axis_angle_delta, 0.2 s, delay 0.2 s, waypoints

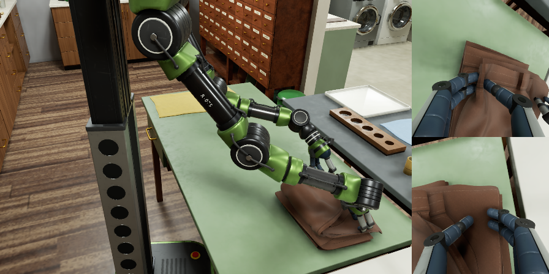R 685 -259 856, 37 12 -92, 21 -98 -4, 24, tips 0 -21 145, 12 20 147, -12 20 146. L 651 -28 866, 30 -20 -93, 44 -84 33, 5, tips 0 12 143, 12 -10 145, -12 -12 145. Base. Camera 136 -1063 1687, 5 85 -52, 100 -6 0

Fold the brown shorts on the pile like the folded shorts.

right position: -0.1 0.0 -0.5; rotation: 0.66 -0.41 0.63 0.6; gripper: 2.8; thumb: 0.0 0.0 0.0; index: 0.0 0.0 0.0; middle: 0.0 0.8 0.3
left position: 1.7 0.2 -0.1; rotation: 0.54 -0.70 -0.47 2.2; gripper: 0.0; thumb: 0.0 -1.5 -0.7; index: 0.0 1.2 -0.5; middle: 0.0 1.3 -0.6
base: 0.0 -0.1 0.0
